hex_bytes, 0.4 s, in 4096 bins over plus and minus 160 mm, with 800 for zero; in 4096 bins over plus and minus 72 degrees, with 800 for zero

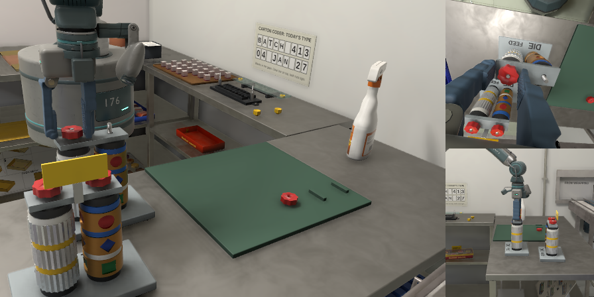R -231 284 686, 0 100 0, 89 0 45, 45. Camera 477, 3 41 91, 100 -7 0

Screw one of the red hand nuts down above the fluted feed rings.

8C77A28008027F3276814
